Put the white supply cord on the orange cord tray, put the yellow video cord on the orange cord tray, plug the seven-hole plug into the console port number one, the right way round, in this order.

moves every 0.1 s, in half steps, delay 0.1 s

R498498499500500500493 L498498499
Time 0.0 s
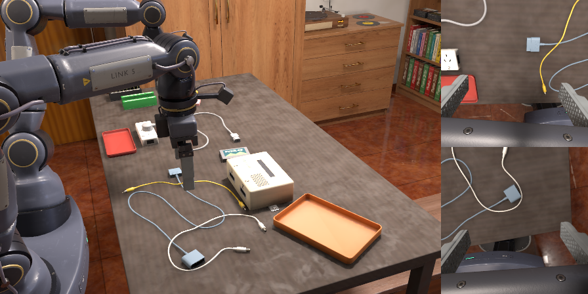C528 R484611439500600500521500402110e422549390 L459613545500600500522500402110e382551533

R495508503500496500500
R493524510500490500475
R488546522500480500500
R483568533500472500467
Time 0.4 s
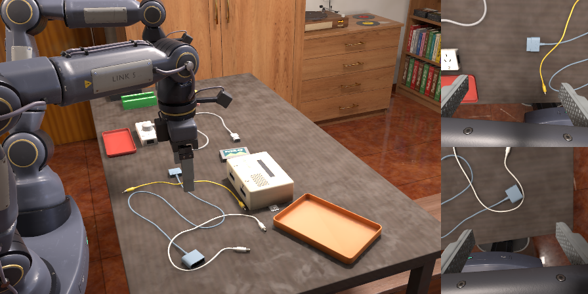C528 R482617442500600500529500404085e423550391 L459613546500600500522500402110e382551533

R479584538500466500500
R478590542500462500476
R478590542502462499500
R478588542502464499477
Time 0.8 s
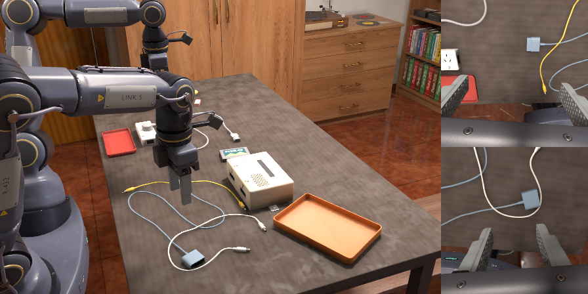C528 R479634450500600499551500414047e427550395 L459613546500600500522500402110e382551533

R478588542500464500500
R480588542500462500489
R483570533502470501500
R485550523502480499500
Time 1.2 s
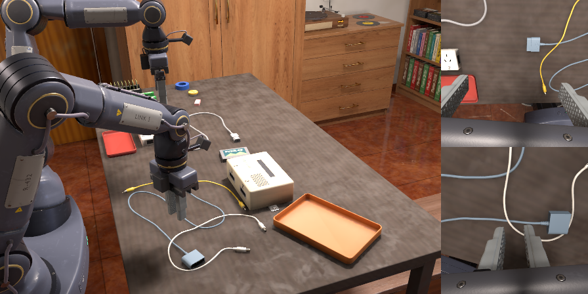C528 R474653459499600499573500431022e436553403 L459613546500600500522500402110e382551533

R490526512501488498500
R495508503
hold
R501498498
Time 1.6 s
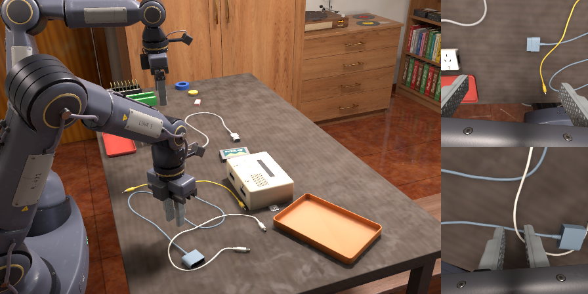C528 R473658461500600500578500437022e439555406 L459613546500600500522500402110e382551533

hold
R499504498
R499510498
R500520500
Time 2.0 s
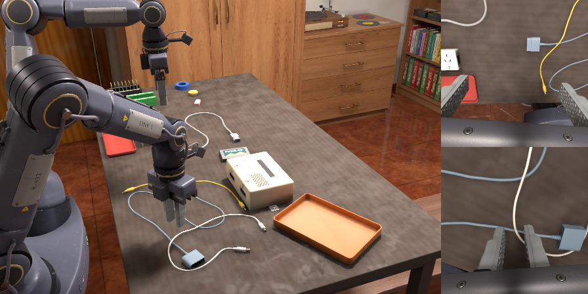C528 R473659461500600500578500437022e440556407 L459613546500600500522500402110e382551533

R500530500500502500500
R500536500
R500536500500502500500
R498532499
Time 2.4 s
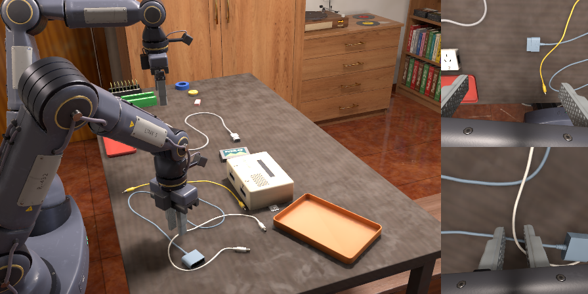C528 R474666462500600500577500436022e442557409 L459613546500600500522500402110e382551533

R498522499
R499510498
R499502498
hold
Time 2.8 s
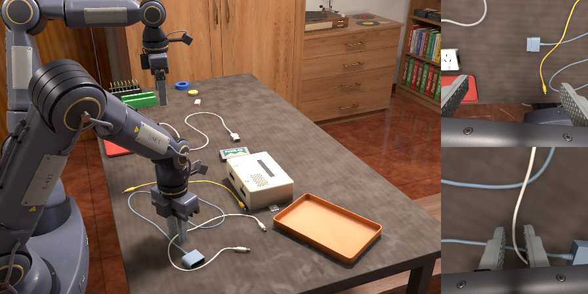C528 R474670461500600499577500436022e444559412 L459613546500600500522500402110e382551533

R500500500502502501478
hold
hold
hold
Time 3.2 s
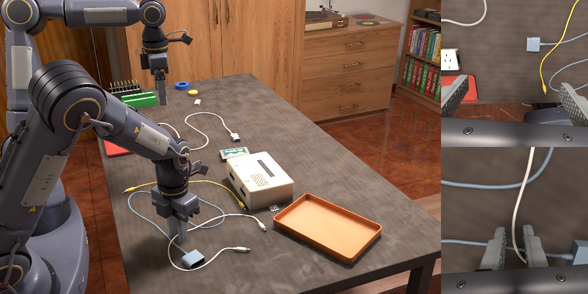C528 R474670462500600500576500435013e445559411 L459613546500600500522500402110e382551533

hold
hold
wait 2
R497484497
R499464496
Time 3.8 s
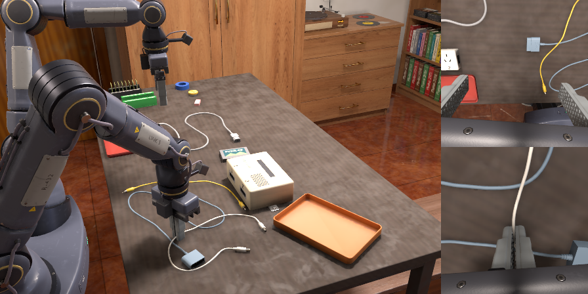C528 R474670462500600500576500435002e445559411 L459613546500600500522500402110e382551533

R502438492
R503420488
R506408487501500498500
R510406488501498496500
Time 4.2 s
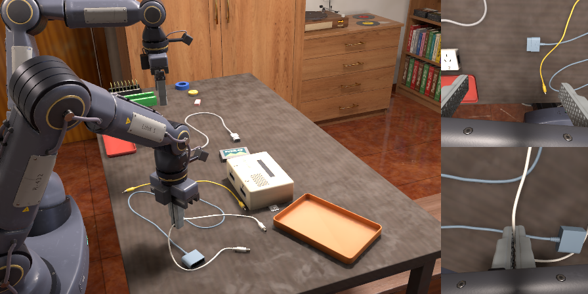C528 R474658460500600500576501435002e439555405 L459613546500600500522500402110e382551533

R524408490502496492500
R540410490503496488500
R559418489507494481500
R572428489511492474500
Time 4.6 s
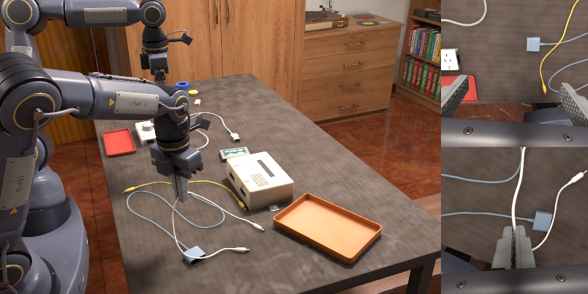C528 R480638458505600502578497437002e432552398 L459613546500600500522500402110e382551533

R581428491512492470500
R583430492510492470500
R581430493510492470500
R581426493510492472500
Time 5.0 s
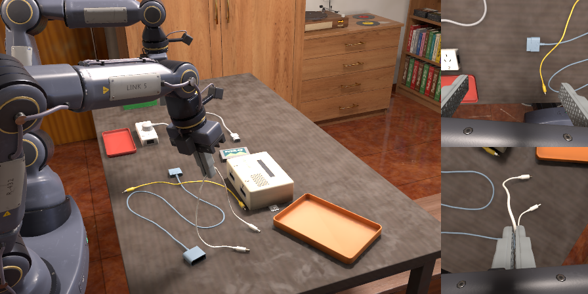C528 R497622456525596512580486441002e429551394 L459613546500600500522500402110e382551533

R576422494507492473500
R569420496505494474500
R566414500504496476500
R564414501502496478500
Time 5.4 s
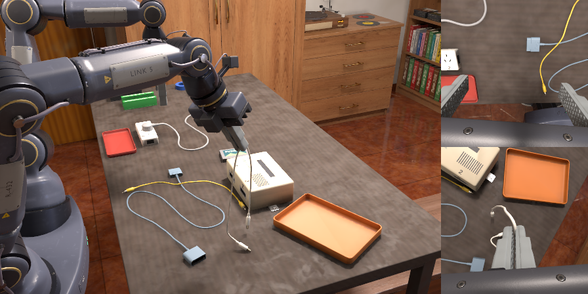C528 R515605455543588519579474445002e430551393 L459613546500600500522500402110e382551533

R566426500501496480500
R570444501501498480500
R570468501501498482500
R568486502500498484500
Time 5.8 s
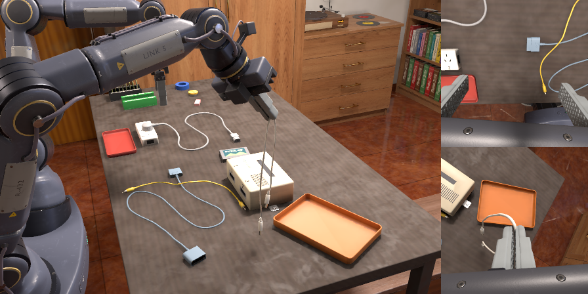C528 R530589456555581522576462446002e435553397 L459613546500600500522500402110e382551533

R566496500500498485500
R565498499500498485500
R562498501500498485500
R562498501500500485500
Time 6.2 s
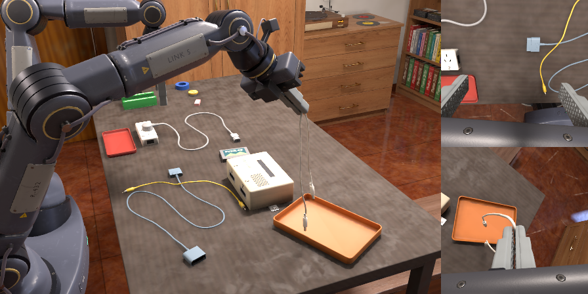C528 R545587456563574523572454448002e443557402 L459613546500600500522500402110e382551533

R565498499500500485500
R564500501499498487500
R564500501499498487500
R562498501500500485500
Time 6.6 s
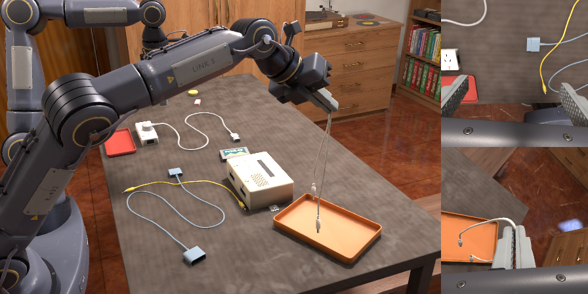C528 R560588457570568523568447449002e452564407 L459613546500600500522500402110e382551533

R562496501500500485500
R558496500499498487500
R544498500499498489500
R527498499500500492500
